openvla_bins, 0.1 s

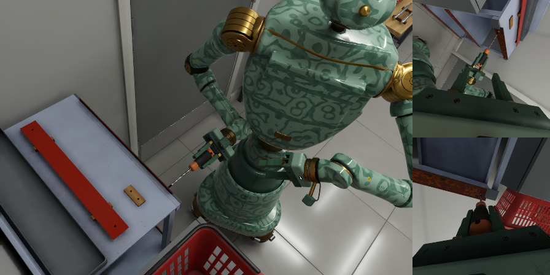R -20 78 1085, -67 54 -51, 56 82 13, 33. L 177 94 953, -82 4 57, -47 -60 -65, 50. Base. Camera 1838, 14 -57 -81

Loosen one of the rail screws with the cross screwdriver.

126 129 127 127 129 127 0 128 128 128 128 128 128 117 128 128 128
